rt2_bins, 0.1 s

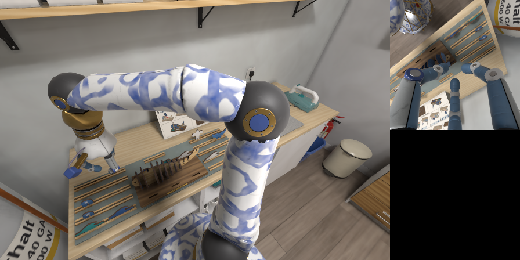R 385 200 331, 11 11 -99, 89 42 15, 26, tips 0 -21 146, 18 11 146, -18 10 147. Base. Camera 12 110 731, 64 -36 -68, -50 -87 0

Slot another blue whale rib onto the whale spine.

0 123 133 120 125 130 122 208 128 128 128 128 128 128 128 128 128 128 128 128
